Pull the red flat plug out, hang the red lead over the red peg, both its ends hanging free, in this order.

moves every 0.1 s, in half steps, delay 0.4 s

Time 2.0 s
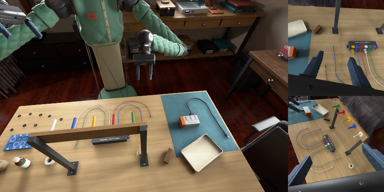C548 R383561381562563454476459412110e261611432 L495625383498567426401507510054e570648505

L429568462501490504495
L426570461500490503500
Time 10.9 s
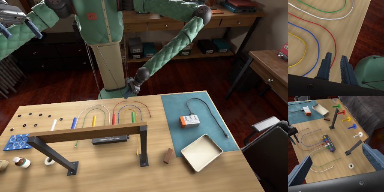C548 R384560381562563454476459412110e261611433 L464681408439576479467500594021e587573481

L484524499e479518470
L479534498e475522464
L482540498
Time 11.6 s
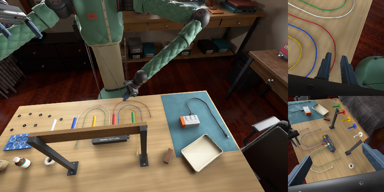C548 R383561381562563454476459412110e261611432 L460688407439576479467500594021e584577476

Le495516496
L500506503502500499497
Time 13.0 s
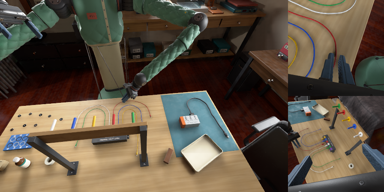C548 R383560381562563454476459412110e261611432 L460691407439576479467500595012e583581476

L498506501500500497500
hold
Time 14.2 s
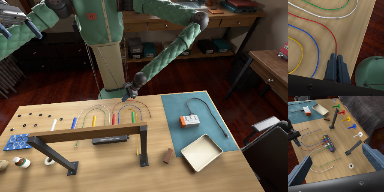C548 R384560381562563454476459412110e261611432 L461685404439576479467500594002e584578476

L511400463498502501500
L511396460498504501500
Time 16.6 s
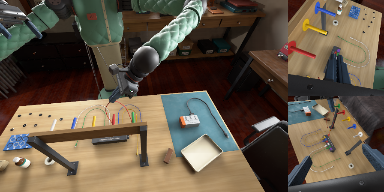C548 R383560381562563454476459412110e261611432 L465605335435574482473500596002e565554455

L502498503
hold
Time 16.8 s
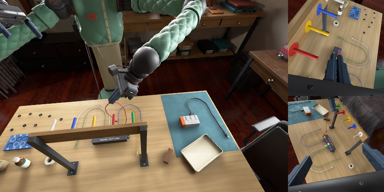C548 R384560381562563454476459412110e261611432 L465605334435574482473500596002e564554454

hold
hold
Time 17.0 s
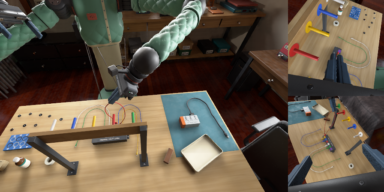C548 R384560381562563454476459412110e261611432 L465605333435574482473500596002e564554454

L505496504
hold
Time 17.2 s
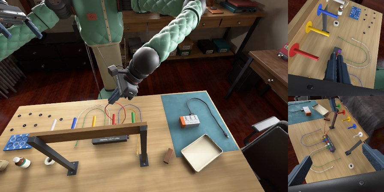C548 R383560381562563454476459412110e261611432 L465605333435574482473500596002e564554454

hold
hold
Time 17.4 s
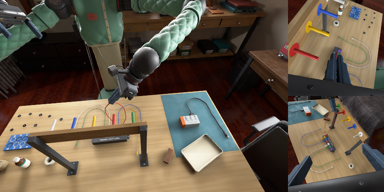C548 R383560381562563454476459412110e261611432 L465605333435574482473500596002e564554454

hold
hold
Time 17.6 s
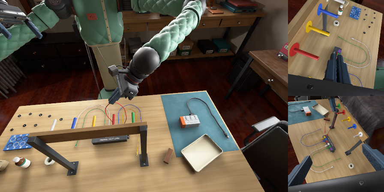C548 R384560381562563454476459412110e262611432 L466605334435574482473500596002e565554454

hold
hold
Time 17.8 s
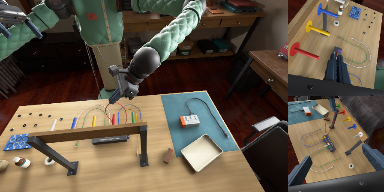C548 R384560381562563454476459412110e262611432 L466605334435574482473500596002e565554454

hold
hold
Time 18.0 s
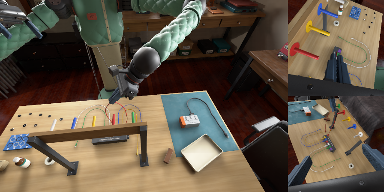C548 R384560381562563454476459412110e262611432 L466605334435574482473500596002e565554454

hold
hold
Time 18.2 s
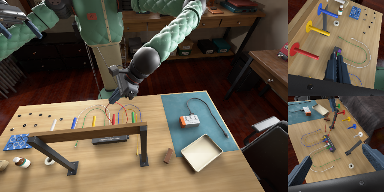C548 R384560381562563454476459412110e262611432 L466605334435574482473500596002e565554454

hold
hold
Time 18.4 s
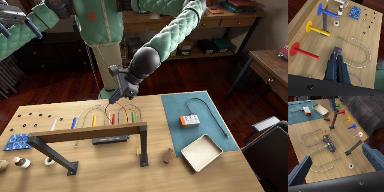C548 R384560381562563454476459412110e262611432 L466605334435574482473500596002e565554454

hold
hold
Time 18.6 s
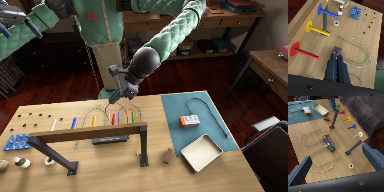C548 R384560381562563454476459412110e262611432 L466605334435574482473500596002e565554454

hold
hold
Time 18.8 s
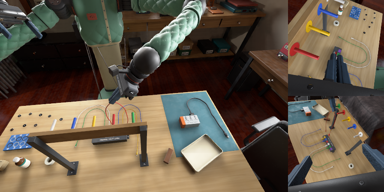C548 R384560381562563454476459412110e262611432 L466605334435574482473500596002e565554454

hold
hold
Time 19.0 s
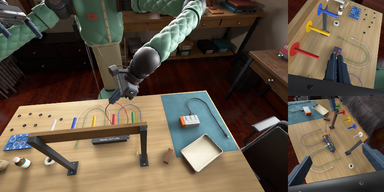C548 R384560381562563454476459412110e262611432 L466605334435574482473500596002e565554454

hold
hold
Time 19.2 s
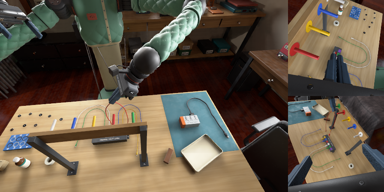C548 R384560381562563454476459412110e262611432 L466605334435574482473500596002e565554454

L502498496
L502498486
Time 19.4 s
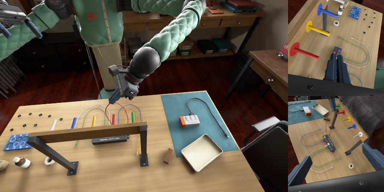C548 R384560381562563454476459412110e262611432 L466605334435574482473500596002e565554454

L505500469
L505502455
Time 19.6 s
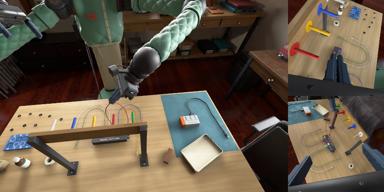C548 R384560381562563454476459412110e262611432 L466605334435574482473500596002e565554454

L506504442
L508504438
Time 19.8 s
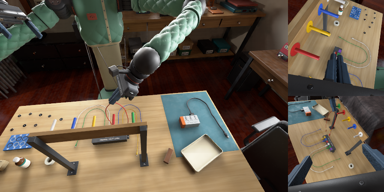C548 R384560381562563454476459412110e261611432 L466605332435574482473500596002e564555453

L507510451
L507516468e458518468
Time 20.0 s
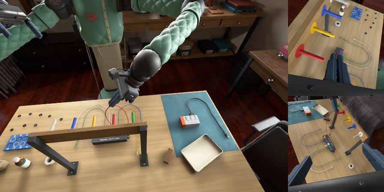C548 R384560381562563454476459412110e261611432 L466606327435574482473500596002e560556450

L505516487e470520475
L503512498e480516485
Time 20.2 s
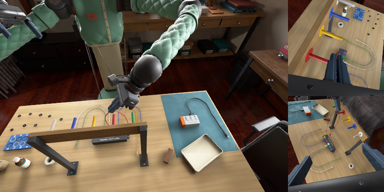C548 R383561381562563454476459412110e262611432 L467606320435574482473500596002e556558446

Le481518484
Re508514494
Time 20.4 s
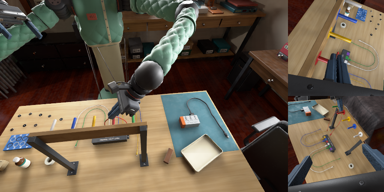C548 R384561380562563454476459412110e262611432 L467609316435574482473499596002e553559444

L500500503e482512488
hold
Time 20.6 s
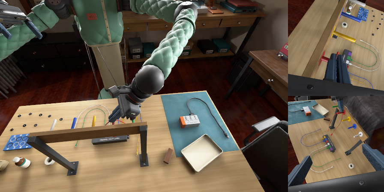C548 R384560381562563453476459412110e261610432 L468610315435574482473500596002e553559443

hold
hold
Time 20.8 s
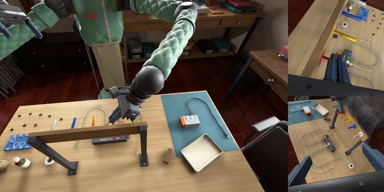C548 R383560381562563453476459412110e261610433 L468610316435574482473500596002e553560443

hold
hold
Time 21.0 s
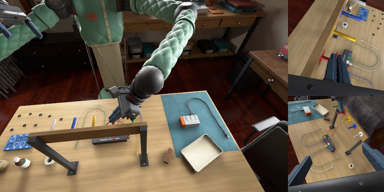C548 R383561381562563454476459412110e262611432 L468610316435574482473500596002e552560443

L500500503500500500514
hold
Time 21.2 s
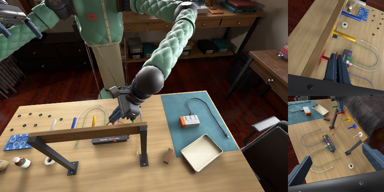C548 R384560381562563454476459412110e262611432 L468610316435574482473500596002e552560443

hold
hold
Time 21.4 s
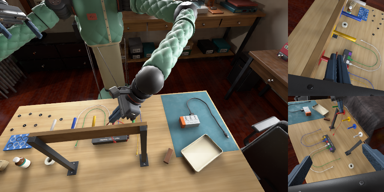C548 R384560381562563454476459412110e262611432 L468610316435574482473500596002e552560443

hold
hold
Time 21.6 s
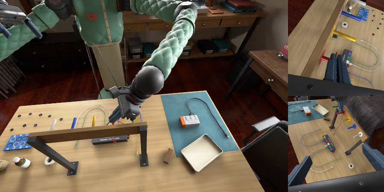C548 R384561381562563454476459412110e262611432 L468610316435574482473500596003e552560443

L501496502
L501490502
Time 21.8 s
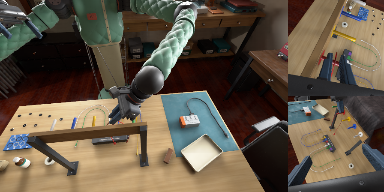C548 R384560381562563454476459412110e262611432 L468610316435574482473500596016e552560443

L500476503
L500456510500498500500
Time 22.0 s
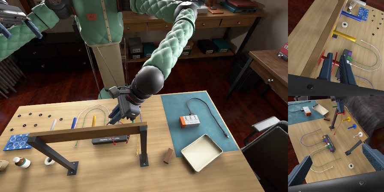C548 R384560381562563454476459412110e262611432 L468610316435574482473500596016e552560443

L500442522500496500500
L497444548500492500500
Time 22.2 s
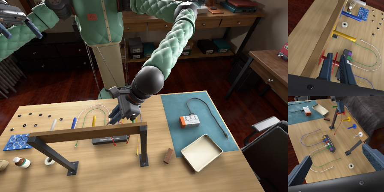C548 R383561381562563454476459412110e262611432 L468610315435574482473500596016e552560443

L494454572500486500521
L496462588498482501500
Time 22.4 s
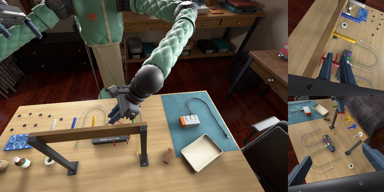C548 R384561380562563454476459412110e262611432 L467606316435574482472499596016e553558444

L494468592498482501540e548458552
L494472592500482500525
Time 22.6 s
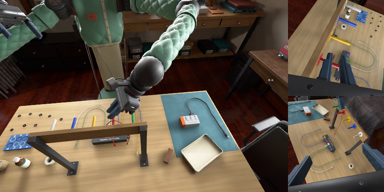C548 R384561381562563454476459412110e262611432 L467601320436574480470499595016e556554447

L491472589500482500529
L493480578502484499500
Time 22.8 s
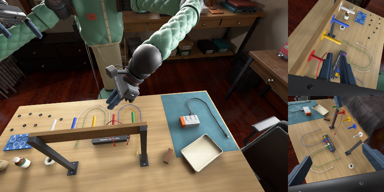C548 R384560381562563454476459412110e262611432 L466597328437574475464500593037e563549454

L495482559501488502528
L499486540501494502500
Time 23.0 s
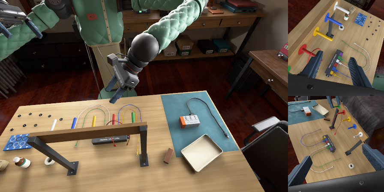C548 R384560381562563454476459412110e261611432 L465594338439574471458501591062e568543460

L500492524500496500500
L499494513
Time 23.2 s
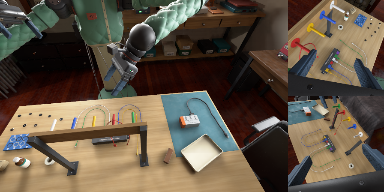C548 R383560381562563454476459412110e261611432 L465592346441574467452501588086e572538466

hold
L502498503
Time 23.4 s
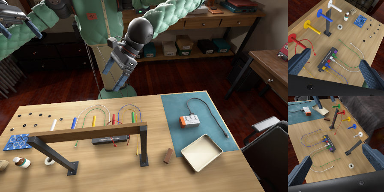C548 R383560381562563454476459412110e261611432 L464591350442574466449500586110e574536469

hold
hold
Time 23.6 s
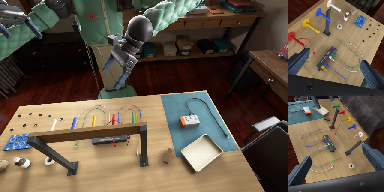C548 R384561381562563454476459412110e262611432 L464591352442574465448500586110e574535470

hold
hold
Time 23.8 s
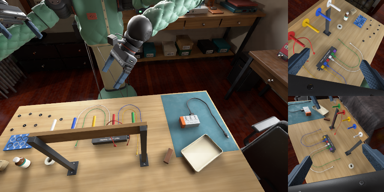C548 R384561381562563454476459412110e261611432 L464591352442574465449500586110e575535470

hold
hold
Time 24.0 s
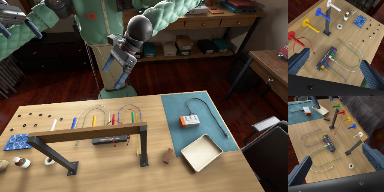C548 R384560381562563454476459412110e261611432 L464591352442574465449500586110e575535470

hold
hold
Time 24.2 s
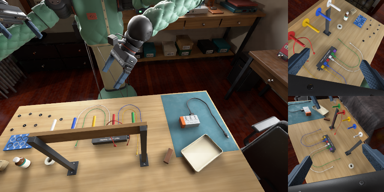C548 R384560381562563454476459412110e261611432 L464591352442574465449500586110e575535470

hold
hold
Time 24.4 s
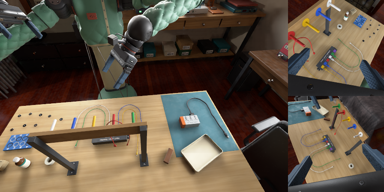C548 R384560381562563454476459412110e261611432 L464591352442574465449500586110e575535470

done
